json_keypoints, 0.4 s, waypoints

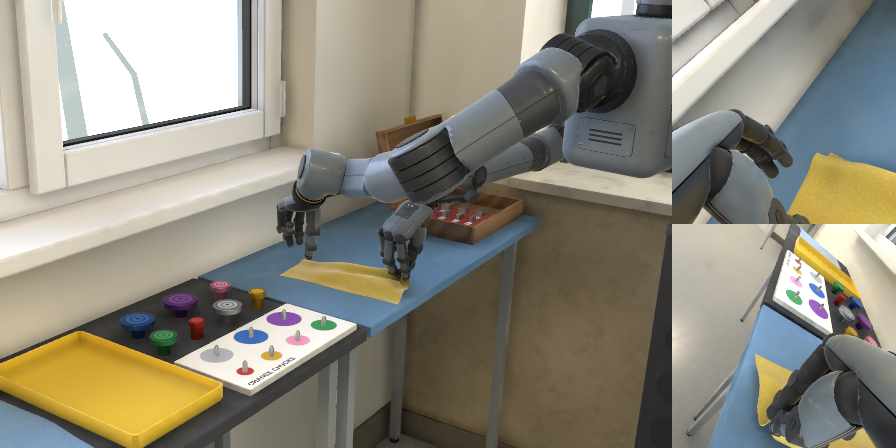R 388 204 33, 0 1 -100, 9 100 1, 0, tips 15 38 124, 23 46 123, 6 48 125, -14 43 56. L 579 288 60, 7 -7 -99, -93 35 -9, 48, tips 17 -14 124, 26 -79 125, 6 -79 125, -13 -40 67. Base. Camera -543 1459 618, 63 -71 -30, -74 -67 3
{"right": {"points": [387.6, 203.1, 153.1, 387.2, 194.0, 33.0, 389.0, 214.0, 33.1], "thumb": [14.6, 38.4, 123.7], "index": [23.4, 46.2, 123.5], "middle": [5.6, 48.5, 124.7], "ring": [-13.5, 42.7, 56.4]}, "left": {"points": [570.2, 296.9, 179.7, 547.2, 300.2, 57.2, 610.7, 276.3, 63.6], "thumb": [16.5, -14.5, 123.7], "index": [26.5, -79.0, 124.9], "middle": [5.6, -79.2, 124.8], "ring": [-13.1, -40.3, 66.8]}, "base": [0.0, 0.0, 0.000]}

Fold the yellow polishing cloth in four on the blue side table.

{"right": {"points": [387.6, 203.1, 152.9, 387.3, 193.9, 32.9, 389.0, 213.8, 33.0], "thumb": [22.9, 79.1, 101.4], "index": [22.0, 27.4, 113.6], "middle": [5.6, 28.9, 112.0], "ring": [-13.4, 42.5, 56.6]}, "left": {"points": [571.2, 296.3, 178.1, 543.2, 294.9, 56.5, 611.3, 290.0, 60.1], "thumb": [16.5, -14.8, 123.6], "index": [26.9, -79.1, 124.9], "ring": [-13.2, -39.9, 66.3]}}
